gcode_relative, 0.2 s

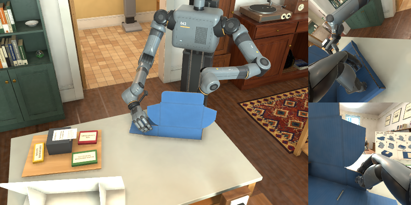R 697 -64 855, 11 67 -73, 92 21 32, 0, tips 17 38 123, 24 52 125, 6 50 122, -13 48 120. L 523 120 890, -1 13 -99, -20 97 13, 47, tips 15 -16 123, 26 -79 125, 6 -80 125, -13 -40 67. Base. Camera 1755 355 1829, -76 -28 -58, -36 93 1

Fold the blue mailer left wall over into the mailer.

T2 G91 G1 X0.7 Y0.3 Z-1.6 A-2.1 B-0.7 C0.1 S43.9
T2 M100 (thumb) 1.4 0.7 0.1
